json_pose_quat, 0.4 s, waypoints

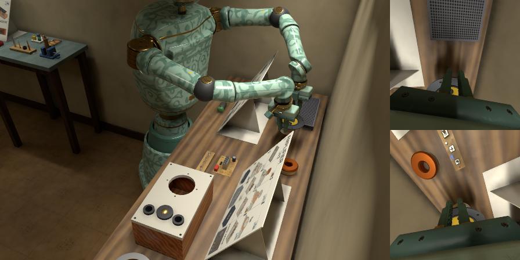R 617 17 127, 8 18 -98, -100 -3 -9, 13. L 605 159 131, 11 1 -99, 99 8 11, 15. Base. Camera 1004 -1048 963, -49 61 -62, 78 63 0
{"right": {"position": [0.617, 0.017, 0.127], "rotation": [0.094, -0.717, 0.690, 0.031], "gripper": 0.013}, "left": {"position": [0.605, 0.159, 0.131], "rotation": [0.036, 0.678, 0.733, 0.041], "gripper": 0.015}, "base": [0.000, 0.000, 0.000]}

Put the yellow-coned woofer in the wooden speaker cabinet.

{"right": {"position": [0.613, 0.026, 0.182], "rotation": [0.100, -0.706, 0.700, 0.039], "gripper": 0.014}, "left": {"position": [0.607, 0.150, 0.185], "rotation": [0.048, 0.693, 0.719, 0.029]}}
